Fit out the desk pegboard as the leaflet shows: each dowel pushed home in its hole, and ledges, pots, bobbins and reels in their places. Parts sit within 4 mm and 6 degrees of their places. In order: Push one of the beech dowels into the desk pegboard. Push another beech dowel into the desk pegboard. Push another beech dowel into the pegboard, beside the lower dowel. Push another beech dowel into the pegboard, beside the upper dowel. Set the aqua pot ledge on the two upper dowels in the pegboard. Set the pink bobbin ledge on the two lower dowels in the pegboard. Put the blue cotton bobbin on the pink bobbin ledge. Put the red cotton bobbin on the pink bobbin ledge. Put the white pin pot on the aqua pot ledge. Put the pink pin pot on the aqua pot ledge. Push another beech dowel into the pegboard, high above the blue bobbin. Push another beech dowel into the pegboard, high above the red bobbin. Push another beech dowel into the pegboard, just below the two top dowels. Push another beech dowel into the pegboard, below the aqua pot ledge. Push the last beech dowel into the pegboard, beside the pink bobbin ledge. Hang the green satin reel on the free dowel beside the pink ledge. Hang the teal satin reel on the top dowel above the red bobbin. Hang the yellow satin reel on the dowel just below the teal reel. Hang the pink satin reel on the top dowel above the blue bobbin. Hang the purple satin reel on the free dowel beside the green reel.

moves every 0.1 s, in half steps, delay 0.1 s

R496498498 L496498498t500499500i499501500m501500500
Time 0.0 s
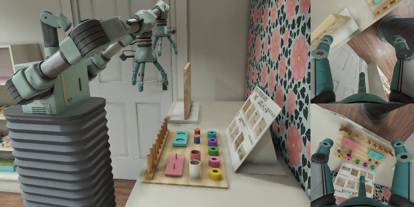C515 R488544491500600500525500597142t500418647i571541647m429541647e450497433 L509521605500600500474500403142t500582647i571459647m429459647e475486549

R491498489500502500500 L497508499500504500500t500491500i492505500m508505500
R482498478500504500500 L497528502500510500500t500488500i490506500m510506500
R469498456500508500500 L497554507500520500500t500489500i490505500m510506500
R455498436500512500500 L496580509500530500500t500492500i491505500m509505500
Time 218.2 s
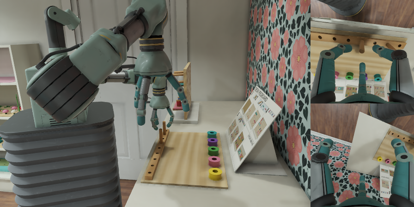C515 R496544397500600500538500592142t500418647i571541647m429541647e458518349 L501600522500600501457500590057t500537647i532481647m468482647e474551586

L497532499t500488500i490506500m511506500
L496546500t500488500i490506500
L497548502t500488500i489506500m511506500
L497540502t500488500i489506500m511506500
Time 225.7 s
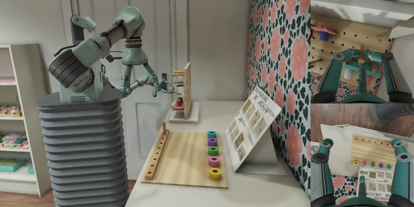C515 R480544467500600500551500586142t500418647i571541647m429541647e435518424 L527596690585535460509564576011t500513645i512493645m488494645e417601683

L525562538495472456500
L531546524495476461500
L535532512498480469500
L534516503499488479500
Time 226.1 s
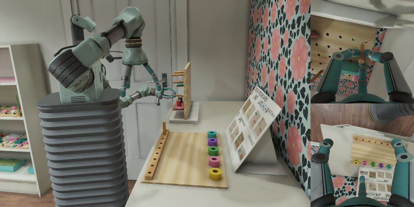C515 R480544467500600500551500586142t500418647i571541647m429541647e435518424 L531608700596510474514564576011t500513645i512493645m488494645e422612669

L529506499500492488500
hold
L506498499499498498500
hold
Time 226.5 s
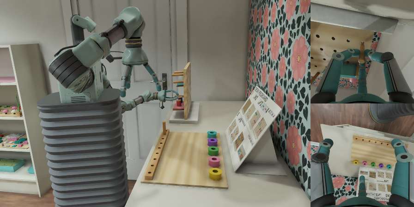C515 R480544467500600500551500586142t500418647i571541647m429541647e435518424 L537610700598501480515563576011t500513645i512493645m488494645e428614663

hold
L503496501
L506496499
L509496499
L511496498
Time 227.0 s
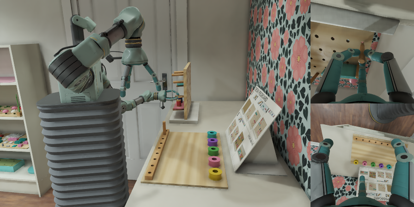C515 R480544467500600500551500586142t500418647i571541647m429541647e435518424 L537610700598500480515563576011t500513645i512493645m488494645e429614663

L512496497i488506493m511505494
L512498497
L512498497
L515498498
